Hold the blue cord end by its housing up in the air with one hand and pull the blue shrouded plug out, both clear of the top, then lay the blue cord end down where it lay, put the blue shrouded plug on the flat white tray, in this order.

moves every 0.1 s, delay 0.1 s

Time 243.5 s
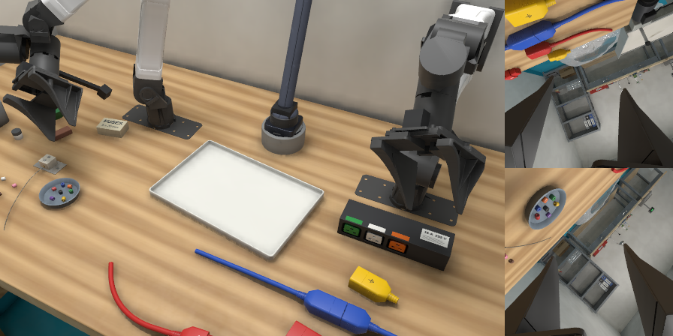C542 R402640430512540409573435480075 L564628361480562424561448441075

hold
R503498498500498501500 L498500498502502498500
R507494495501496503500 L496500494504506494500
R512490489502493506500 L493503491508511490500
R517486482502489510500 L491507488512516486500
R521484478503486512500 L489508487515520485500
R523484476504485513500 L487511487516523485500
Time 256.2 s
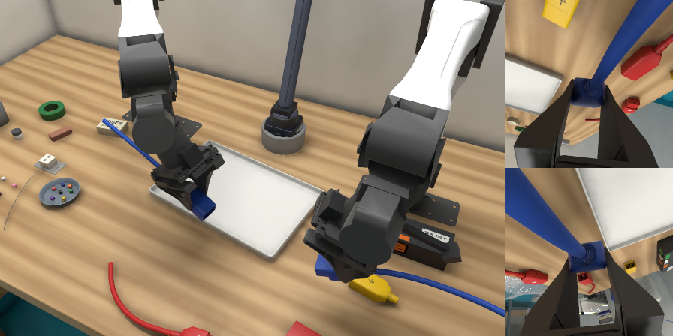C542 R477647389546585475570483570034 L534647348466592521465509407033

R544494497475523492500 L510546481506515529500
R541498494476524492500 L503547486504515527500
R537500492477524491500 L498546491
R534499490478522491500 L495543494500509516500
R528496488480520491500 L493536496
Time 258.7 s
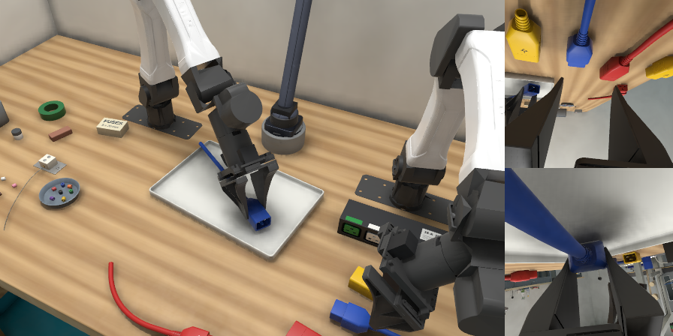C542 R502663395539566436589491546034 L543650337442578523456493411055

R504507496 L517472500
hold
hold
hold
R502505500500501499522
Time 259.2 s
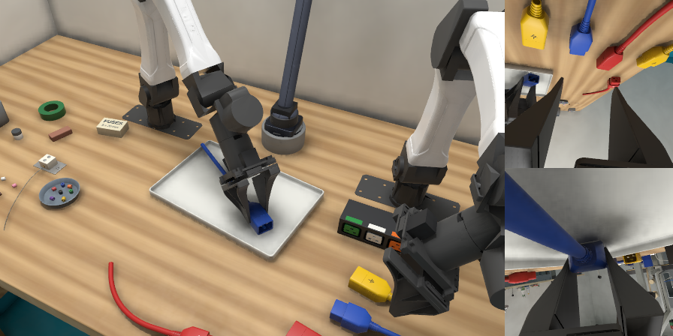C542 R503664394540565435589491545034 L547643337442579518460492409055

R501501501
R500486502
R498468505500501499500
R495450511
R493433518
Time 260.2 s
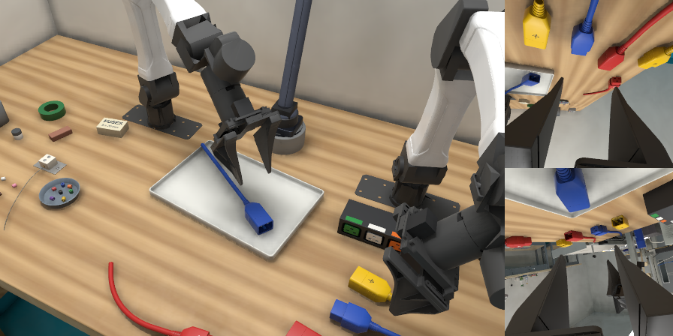C542 R502642399543560432588489546056 L547643337442579519460493409055

hold
hold
hold
R499492503
hold
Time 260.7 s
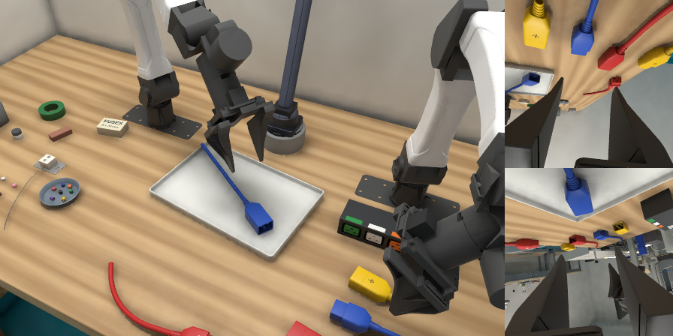C542 R498640404540565435589490545056 L547643337442579519460493409055

hold
hold
hold
hold
hold
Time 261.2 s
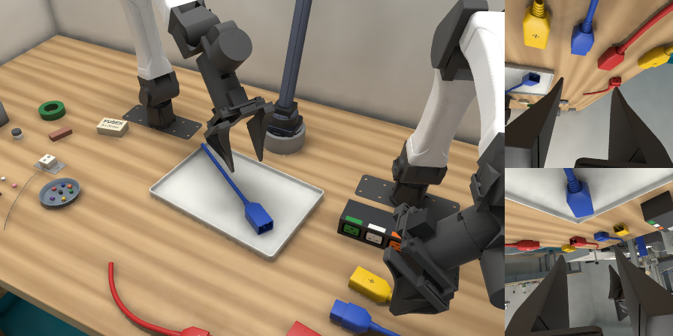C542 R498640405540565436589490545056 L547643337442579519460493409055

hold
hold
hold
hold
hold
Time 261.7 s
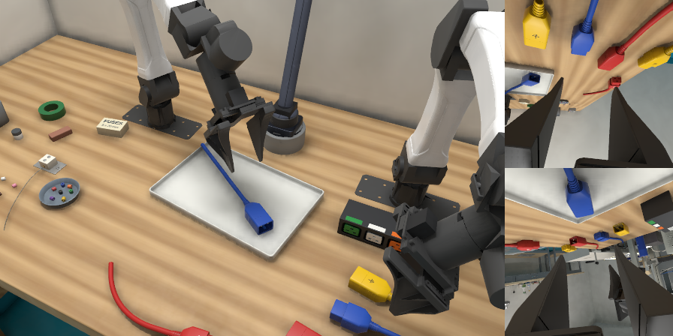C542 R498640405540565436589490545056 L547643337442579519460493409055

done
